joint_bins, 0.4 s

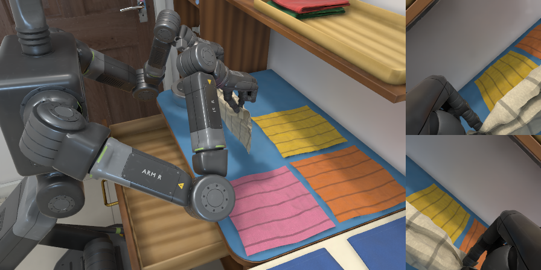R joints 61 24 -39 123 28 -108 46, 495 -98 992, 20 3 -98, 97 12 20, 0, tips 15 28 123, 19 40 122, 6 45 63, -10 43 56, -22 42 51. L joints 53 12 -28 123 17 -113 31, 496 98 992, 20 -3 -98, -97 13 -20, 0, tips 14 -27 124, 19 -39 121, 6 -45 63, -10 -43 56, -22 -42 51. Torso joints 237. Base. Camera 150 -773 1470, 25 75 -61, 94 -34 -3

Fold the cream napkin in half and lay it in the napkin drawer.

130 127 129 127 130 128 126 0 128 128 128 128 128 128 128 128 128 128 128 128 128 128 128 133 131 124 128 131 127 134 0 128 128 128 128 128 128 128 128 128 128 128 128 128 128 128 128 128 128 128
